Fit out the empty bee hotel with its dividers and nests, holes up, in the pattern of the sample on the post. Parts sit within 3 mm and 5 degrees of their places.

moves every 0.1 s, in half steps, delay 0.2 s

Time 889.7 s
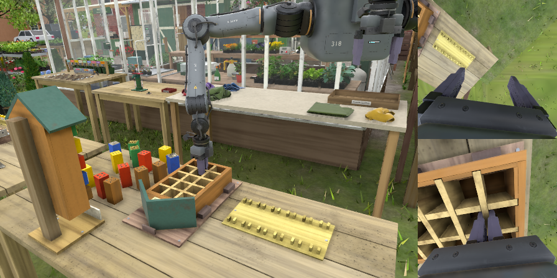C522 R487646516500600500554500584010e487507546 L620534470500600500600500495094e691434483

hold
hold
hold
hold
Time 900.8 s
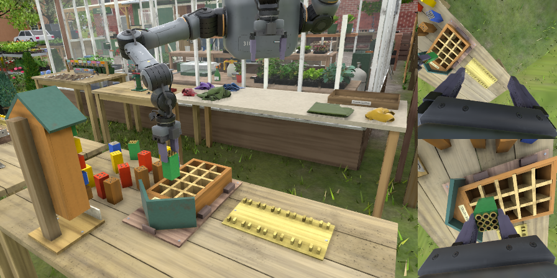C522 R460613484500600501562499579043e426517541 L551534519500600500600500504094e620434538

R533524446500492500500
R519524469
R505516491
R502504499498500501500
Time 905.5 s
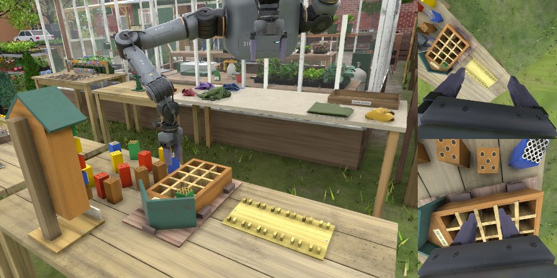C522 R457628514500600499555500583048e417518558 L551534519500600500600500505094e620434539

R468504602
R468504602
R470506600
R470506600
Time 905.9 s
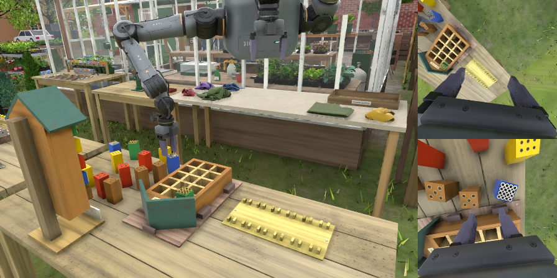C522 R450629537500600499556500583048e412509574 L551534519500600500600500505094e620434539

R470506600
R470508598500502500500e500462546
R475508584e503474536
R482510560
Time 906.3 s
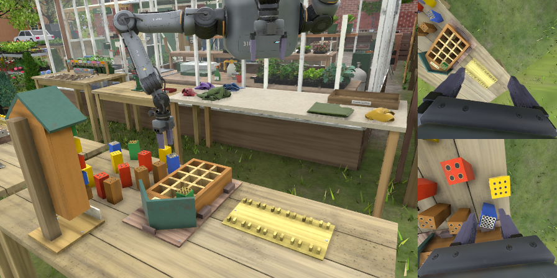C522 R443631559500600500556500583048e411499586 L551534519500600500600500505094e620434539

R490508539
R495502517
hold
hold
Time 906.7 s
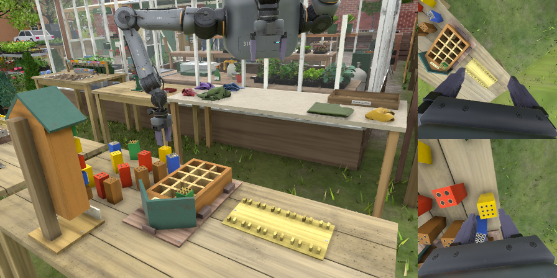C522 R440632571500600500557500582048e412494591 L551534519500600500600500505094e620434539

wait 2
R500528497501500502520
R499552498501502502500
R502556499
R498546501
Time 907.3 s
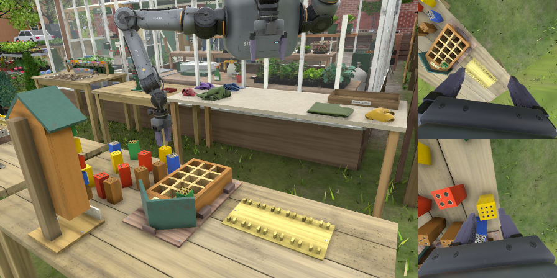C522 R440635571500600500557500582048e411496590 L551534519500600500600500504094e620434539

R500526500
hold
hold
hold
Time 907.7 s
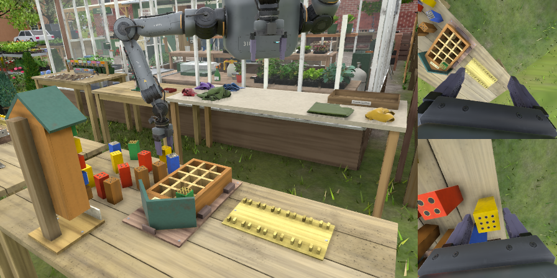C522 R440644571500600500557500582068e411505583 L551534519500600500600500505094e620434539

hold
R500500500
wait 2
R500500500500500500460
R500500500500500500460
R500500500500500500460
hold
R500500500500500500460
R500500500500500500460
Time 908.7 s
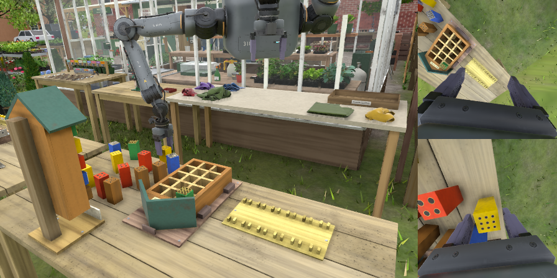C522 R440644571500600500557500582058e411505583 L551534519500600500600500505094e620434539

R500500500500500500490
R500500500500500500490
R500486500500500500490
R500464500
R498438501
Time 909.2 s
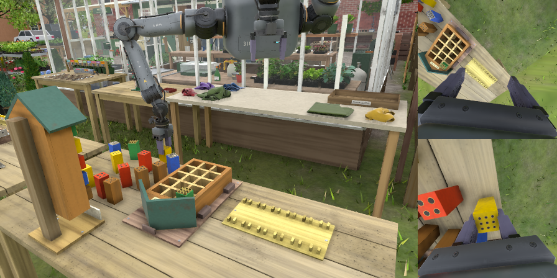C522 R440644571500600500557500582043e411505583 L551534519500600500600500505094e620434539

R500414500
R504404489e511430563
R512410470
R523428446
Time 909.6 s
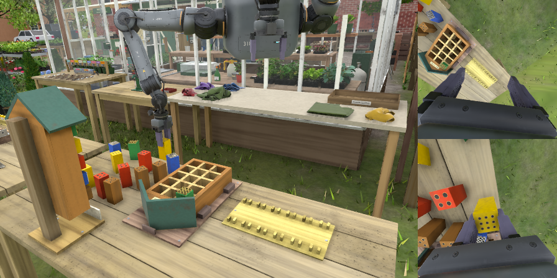C522 R440631571499600500557500582043e412494591 L551534519500600500600500504094e620434539

R532452424502498499500
R538470409
R542482405
R541490404
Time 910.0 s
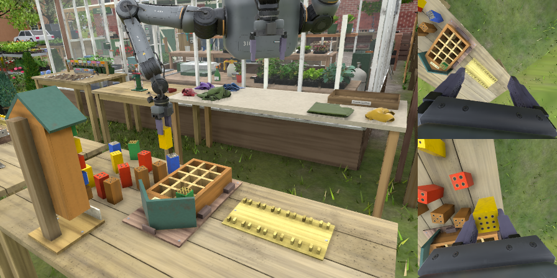C522 R444615560500600500557500582043e413488597 L551534519500600500600500505094e620434538

R541494401500498500500
R541496404
R541500404
R541502404
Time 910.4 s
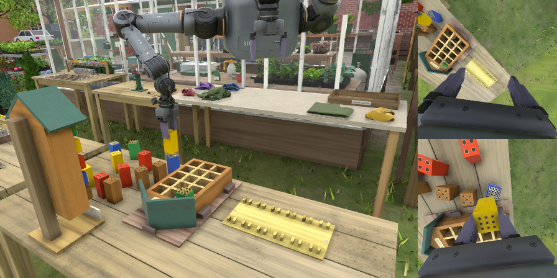C522 R453612538500600501556499583043e411500582 L551534519500600500600500505094e620434538

R543502402498498501500
R541504404e531542414
R540508405
R540508402
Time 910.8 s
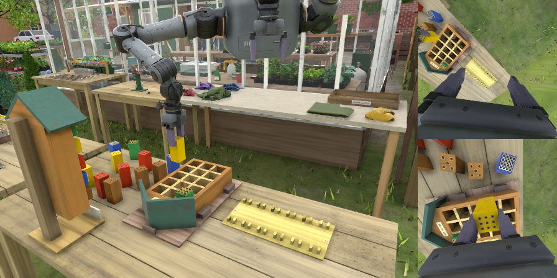C522 R463612517500600500555500583043e415514563 L551534519500600500600500505094e620434539

R542512405500498500500
R541512407e550518422
R539514408e553508425
R530516425e548510442
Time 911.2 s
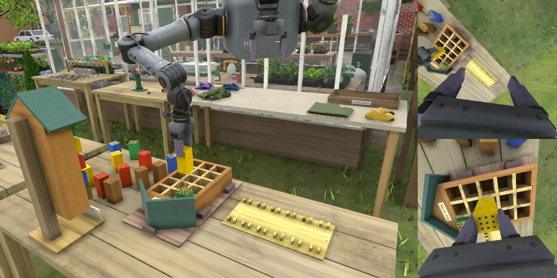C522 R472614495500600501555499584043e425522544 L551534519500600500600500505094e620434538

R520524454e534512466
R508522478
R502510493
hold
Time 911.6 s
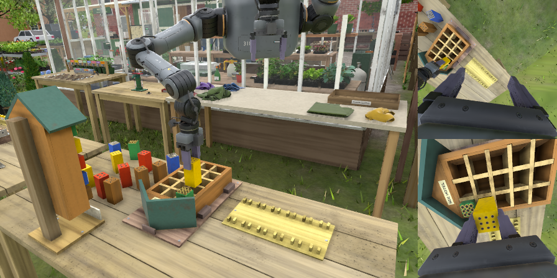C522 R479619479500600501554500584043e435524531 L551534519500600500600500505094e620434538

hold
hold
R500508500
R500518500
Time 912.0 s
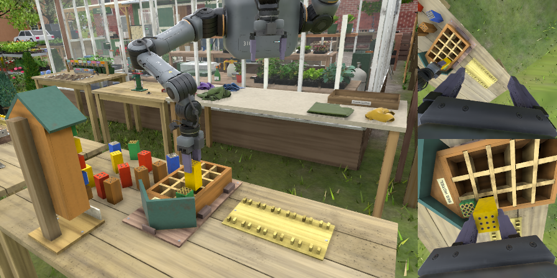C522 R479620478500600500554500584043e436525530 L551534519500600500600500504094e620434538

R500520500
R500518500
R500518500
R500520500
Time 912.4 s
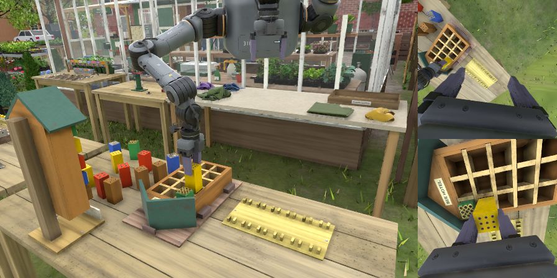C522 R479623478500600500554500584043e437526530 L551534519500600500600500505094e620434538

R500522500
R500524500
R499524498
R500524500
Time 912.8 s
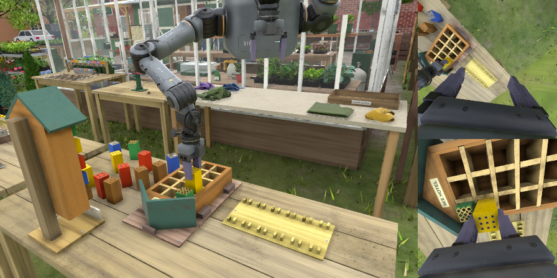C522 R479628478500600500554500584043e438528530 L551534519500600500600500505094e620434538

R500524500
R500524500
R500524500
R500524500
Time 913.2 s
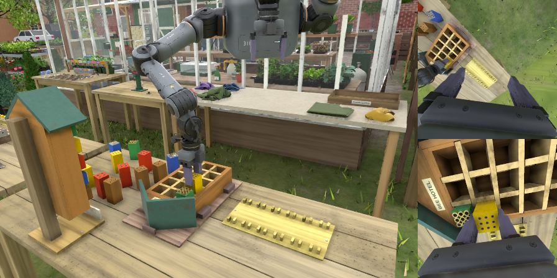C522 R479633478500600500554500584043e440531530 L551534519500600500600500505094e620434538

R500522500
R500518500
R500510500
hold
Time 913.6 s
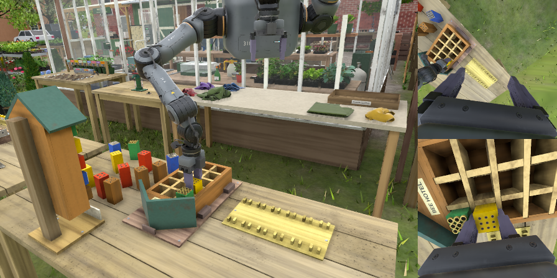C522 R479639478500600500554500584043e441533529 L551534519500600500600500505094e620434538

hold
hold
R500500500500500500510
R500500500500500500505
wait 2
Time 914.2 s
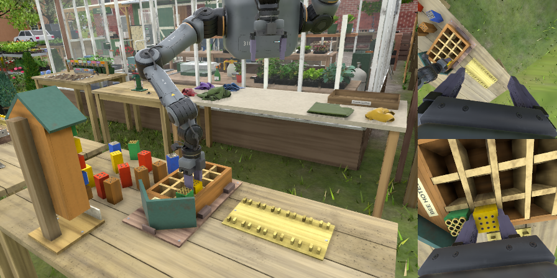C522 R479640478500600500554500584043e442534529 L551534519500600500600500505094e620434538

R500494500
R500462500
R494432502
R468442518500506500500
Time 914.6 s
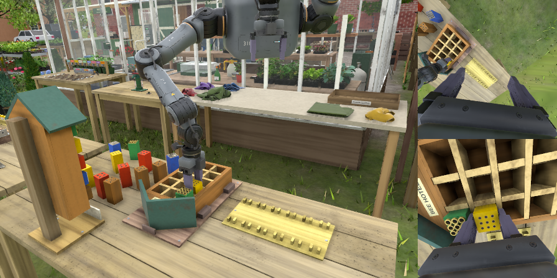C522 R479638478500600500554500584048e442534530 L551534519500600500600500505094e620434538

R440470540500514500500e446468545
R424490552500518500500
R417496553500518500500
R415502554502518499500
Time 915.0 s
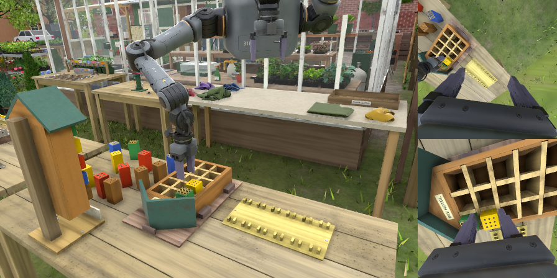C522 R470628484500600500560501580048e433527535 L551534519500600500600500504094e620434538

R414504555502518499500
R415502554500518500500
R415502554500520500500
R415504554500520500500
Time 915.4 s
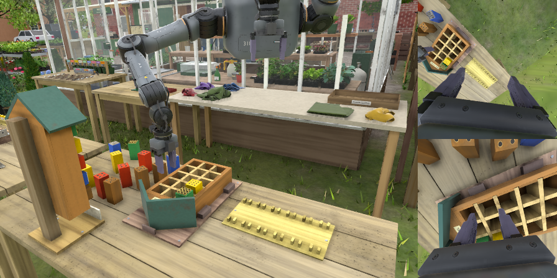C522 R451628496500600500571500571048e422522550 L551534519500600500600500505094e620434538

R414504555500518500500
R414504555500518500500
R415506554500520500500
R417506556500520500500
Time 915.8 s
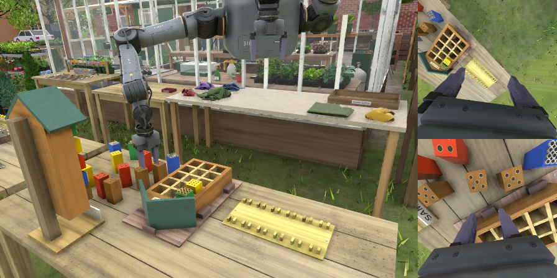C522 R432629508500600500581500559048e415515563 L551534519500600500600500505094e620434538

R415506554500518500500
R417508553500518500500
R423510551500516500500
R440510540500512500500
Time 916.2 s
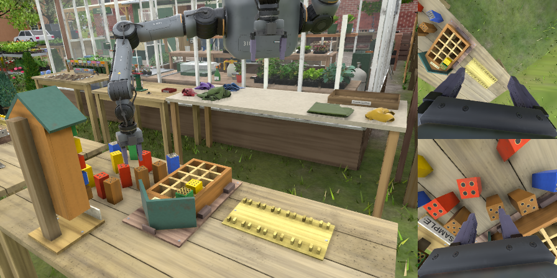C522 R413630521500600500588500547048e412509573 L551534519500600500600500505094e620434538

R460508524500508500500
R482506512
R494502505
hold
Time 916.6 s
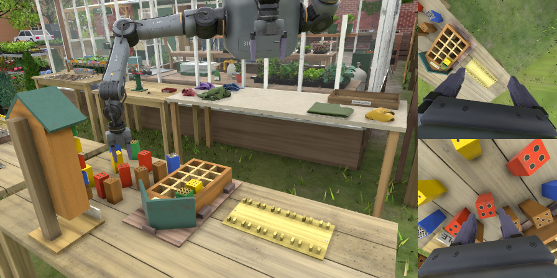C522 R401632528500600500592500539048e412507576 L551534519500600500600500505094e620434538

hold
R502526499498498501520
R500552497498494501500
R502556499
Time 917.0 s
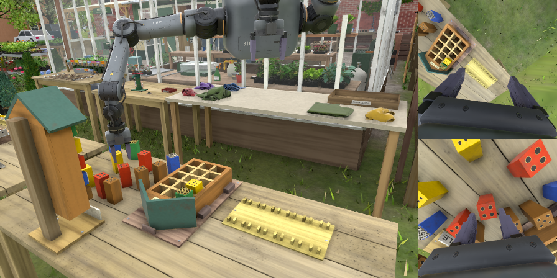C522 R401633528500600500592500539048e412507577 L551534519500600500600500505094e620434538

R500544500
R500526503
R500508500
hold
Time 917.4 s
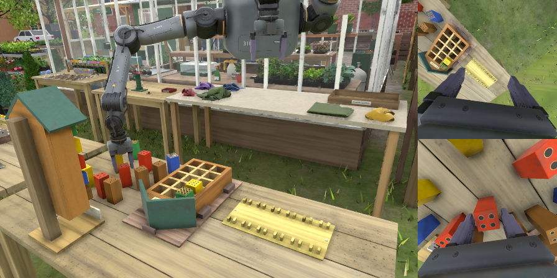C522 R401644529500600500591500542066e413514572 L551534519500600500600500505094e620434538

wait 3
R500500500500500500460
R500500500500500500460
R500500500500500500460
R500500500500500500460
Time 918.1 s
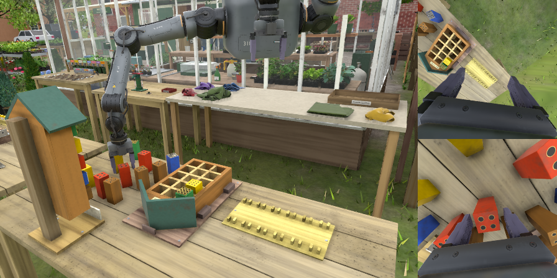C522 R401644528500600500591500542068e413514572 L551534519500600500600500505094e620434538

R500500500500500500460
R500500500500500500490
R500488500500500500490
R500466500500500500490
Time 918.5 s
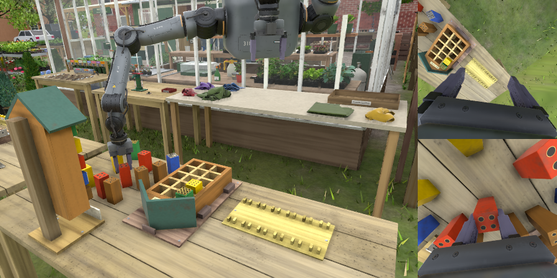C522 R401644528500600500591500542043e413514572 L551534519500600500600500505094e620434538

R497438500
R498414501
R508406497502498499500
R523408490502492499500
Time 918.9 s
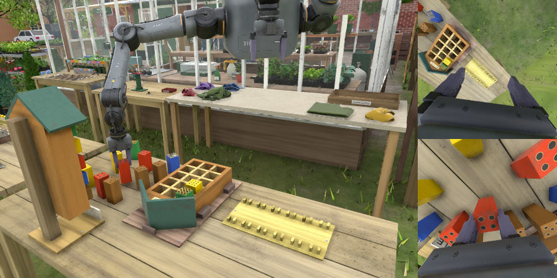C522 R401637528499600500591501542043e412509575 L551534519500600500600500505094e620434538

R545422480500488500500
R568442469500484500500e499494511
R583460463502484499500
R590472459502484499500
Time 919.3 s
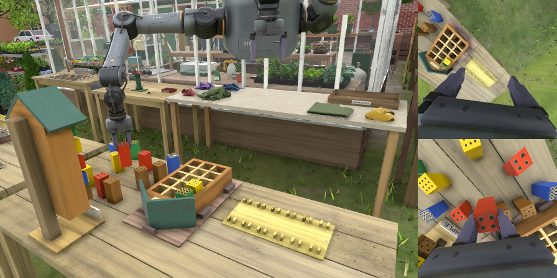C522 R406617526499600500589501546043e411499582 L551534519500600500600500505094e620434538

R592478458499484498500
R595486458499482498500
R593490460500482500500
R595492458500484500500e510530441
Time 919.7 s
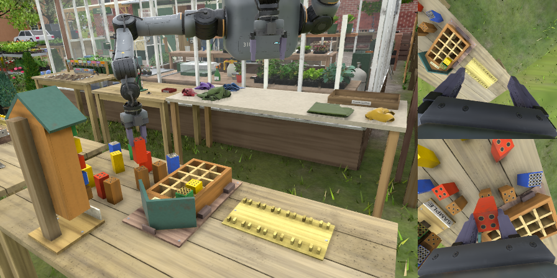C522 R426610517500600500582500557043e411502579 L551534519500600500600500505094e621435539

R595496458502484499500e516532434
R593498457500484500500e521534430
R593504460500484500500
R592506458500484500500
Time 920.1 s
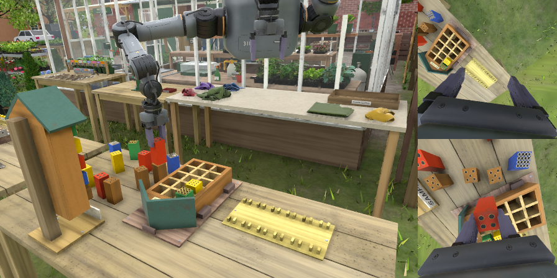C522 R447608508500600500574500568043e414509566 L551534519500600500600500504094e620434538

R595510458500484500500
R595514458500484500500e545522418
R589522461500484500500e548508419
R581528461499484498500e553512425
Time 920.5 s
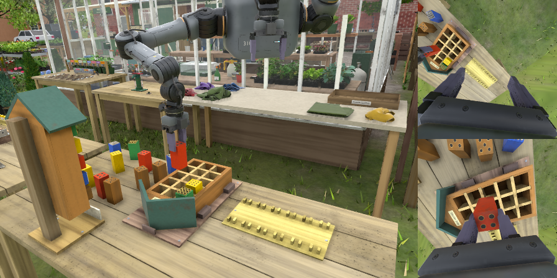C522 R468609499500600500564500576043e421518550 L551534519500600500600500505094e620434538

R563536473500486500500
R534540486
R512532496
R503514500
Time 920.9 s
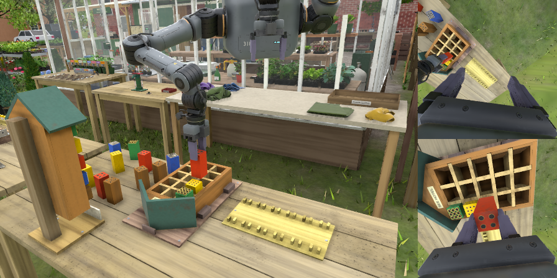C522 R485616491500600500555500584043e432522534 L551534519500600500600500505094e620434539

R500502500
hold
hold
hold
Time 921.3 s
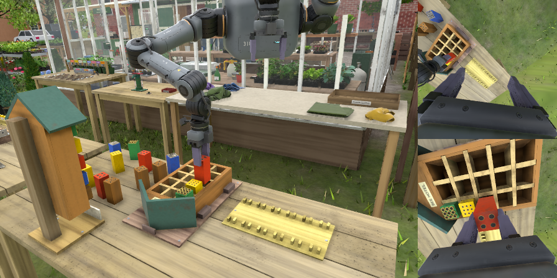C522 R487620490500600500554500584043e434524532 L551534519500600500600500505094e620434539

R500504500
R500510500
R500514500
R500518500
R500520500
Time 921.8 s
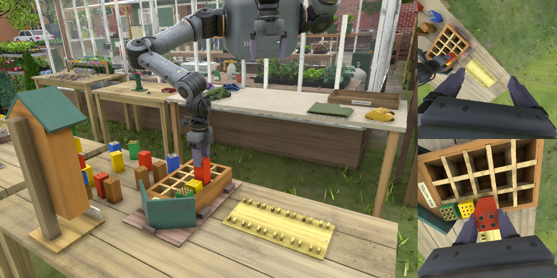C522 R487621490500600500555500584043e434525532 L551534519500600500600500505094e620434539

R500520500
R500522500499500498500
R500524500
R500524500
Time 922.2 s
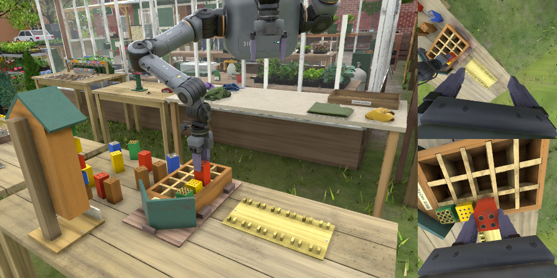C522 R487626490500600500554500584043e435527532 L551534519500600500600500505094e620434539

R500522497500500500500
R500522500
R500524500
R500524500
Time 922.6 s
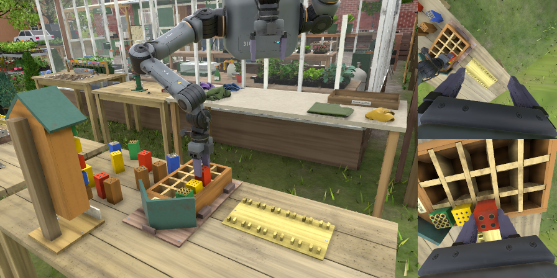C522 R487631490500600500554500584043e436529532 L551534519500600500600500505094e620434539

R500524500
R500522500
R500518500
R500510500
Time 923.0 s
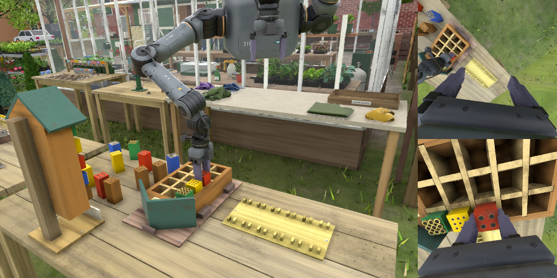C522 R487637490500600500554500584043e438532532 L551534519500600500600500505094e620434539

hold
hold
R500500500500500500510
R500500500500500500505
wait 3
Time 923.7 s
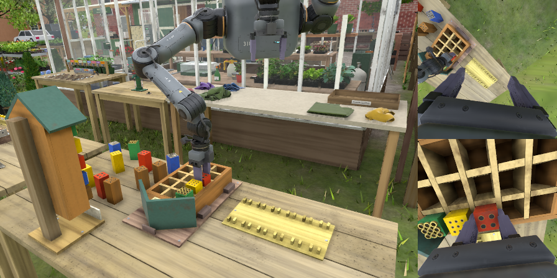C522 R487639490500600500554500584043e438533532 L551534519500600500600500505094e620434539

hold
R500480500
R500442500
R490432516500504500500e472462512
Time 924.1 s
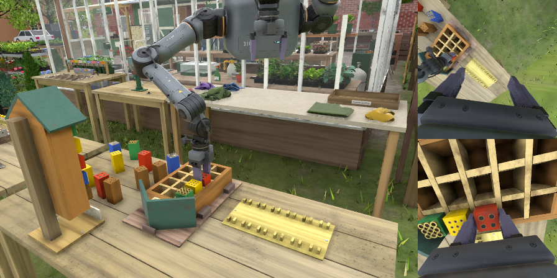C522 R487639490500600500554500584048e438533532 L551534519500600500600500505094e620434539

R472458545500510500500
R457484572500514500500
R452496584502518499500
R447502585502520499500
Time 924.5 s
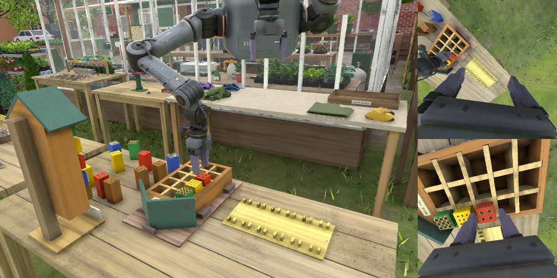C522 R484628495500600499557500582048e432526536 L551534519500600500600500505094e620434538

R447506585500518500500
R449506587500518500500
R449506587500520500500
R449508587500520500500
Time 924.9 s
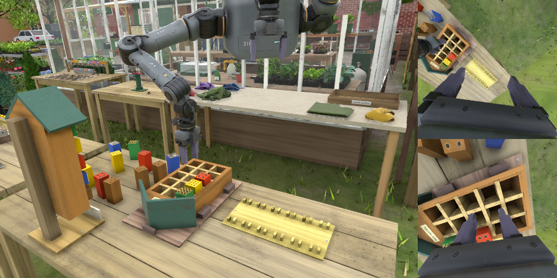C522 R473628513500600500568500573048e421522552 L551534519500600500600500505094e620434538

R450510585502518499500
R451510583502518499500
R451510580500518500500
R458512569500514500500
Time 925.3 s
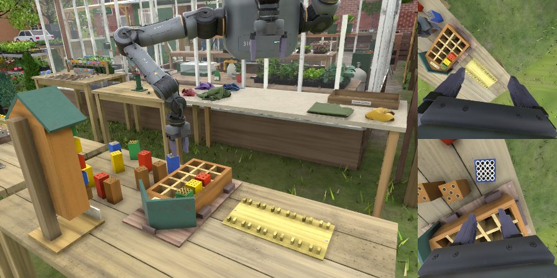C522 R461629533500600500578500562048e414514569 L551534519500600500600500505094e620434538

R470512552500508500500
R482510529500504500500
hold
R498500501
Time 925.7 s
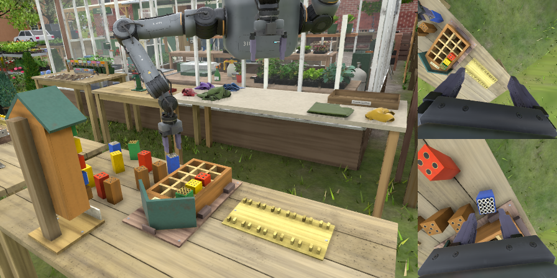C522 R452632548500600500585500553048e411506579 L551534519500600500600500505094e620434538

hold
hold
R502526499500502500520
R500552500
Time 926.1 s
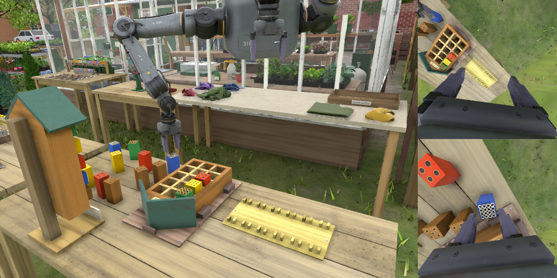C522 R451632550500600500585500553048e411505580 L551534519500600500600500505094e620434539

R501556502
R498546501
R500526500
hold
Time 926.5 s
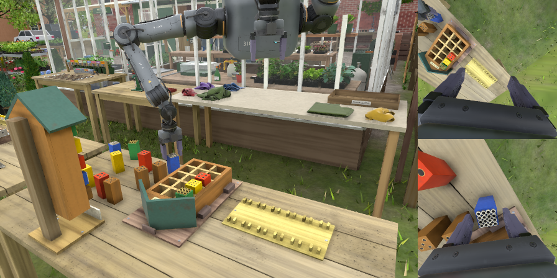C522 R451642550500600500585500552068e412511576 L551534519500600500600500505094e620434539

hold
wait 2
R499500498500500500460
R499500498500500500460
R500500500500500500460
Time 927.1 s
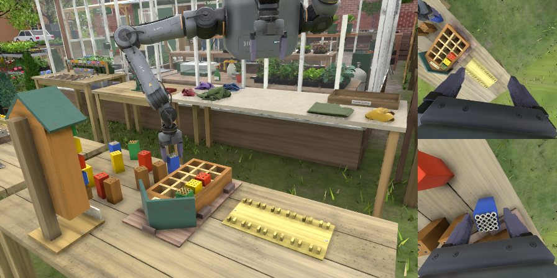C522 R451644550500600500585500552068e413514574 L551534519500600500600500504094e620434539

hold
R500500500500500500460
R500500500500500500460
R500500500500500500490
